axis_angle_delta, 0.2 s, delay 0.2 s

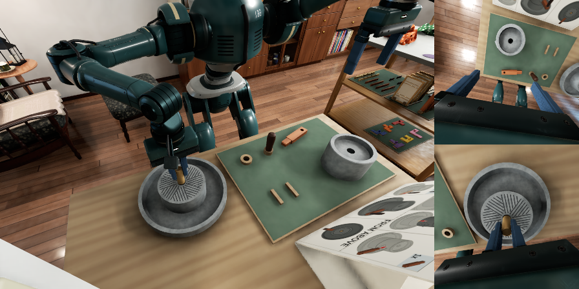R 444 -357 119, 1 1 -100, 0 -100 -1, 18. L 486 148 319, 0 0 -100, 0 -100 0, 110. Base. Camera 780 -402 535, -65 30 -70, 43 90 -2

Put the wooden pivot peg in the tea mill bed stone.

right position: 0.1 0.0 -0.9; rotation: -0.12 0.95 0.27 0.1; gripper: 0.0
left position: 0.0 0.0 0.0
base: 0.0 0.0 0.0
